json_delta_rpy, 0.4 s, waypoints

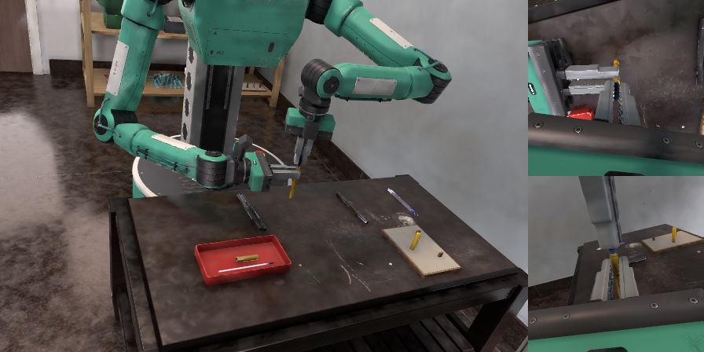R 471 38 112, 16 99 -1, 99 -16 -1, 9. L 474 46 153, -1 -1 -100, 38 93 -1, 7. Base. Camera 1274 -465 641, -76 40 -51, 37 91 17

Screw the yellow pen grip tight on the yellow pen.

{"right": {"position": {"x": 0.4, "y": -0.2, "z": 0.6}, "rotation": {"roll": 0.0, "pitch": 0.0, "yaw": -0.1}, "grip": 0.00}, "left": {"position": {"x": -0.6, "y": 0.7, "z": -0.8}, "rotation": {"roll": -0.5, "pitch": -0.5, "yaw": -51.6}, "grip": 0.00}, "base": {"forward": 0.0, "left": -0.1, "turn_left": 0.0}}
